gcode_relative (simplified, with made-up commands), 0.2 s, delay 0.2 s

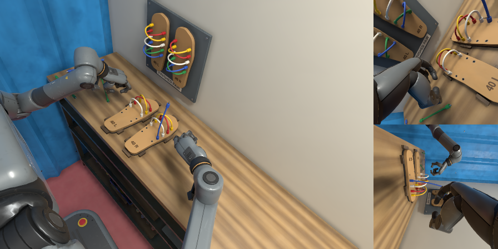R 562 -138 137, 76 41 -50, -30 91 30, 8, tips 17 29 108, 25 64 109, 6 44 75, -13 40 67. L 495 257 99, 2 24 -97, -98 22 3, 8, tips 17 -29 107, 25 -64 109, 6 -44 75, -13 -41 67. Base. Camera 166 -424 779, 51 42 -75, 75 -64 15

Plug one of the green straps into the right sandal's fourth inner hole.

T1 G91 G1 X0.0 Y0.0 Z0.0 A0.0 B0.0 C0.0 S8.8
T2 G91 G1 X-2.2 Y26.4 Z-24.9 A-11.1 B2.1 C6.1 S8.1
